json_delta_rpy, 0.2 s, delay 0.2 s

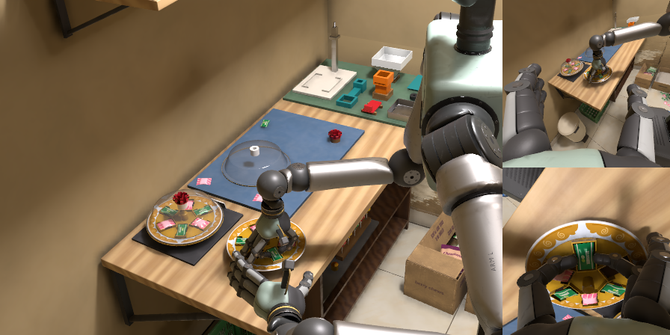R 491 -65 40, 3 2 -100, 82 57 3, 21, tips 0 -21 129, 23 90 138, 0 17 131, -23 90 139. L 403 310 351, 34 -91 -22, -91 -26 -32, 126, tips 0 76 145, 23 -74 147, 0 -74 147, -23 -74 147. Camera 170 1180 1230, 23 -79 -57, -97 -22 -8

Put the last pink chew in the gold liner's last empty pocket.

{"right": {"grip": 0.25, "thumb": {"thumb_x": 0.0, "thumb_y": -1.8, "thumb_z": 0.0}, "index": {"index_x": 0.0, "index_y": 5.6, "index_z": -4.3}, "middle": {"middle_x": 0.0, "middle_y": 2.4, "middle_z": 0.0}, "ring": {"ring_x": 0.0, "ring_y": 6.9, "ring_z": -5.5}}}
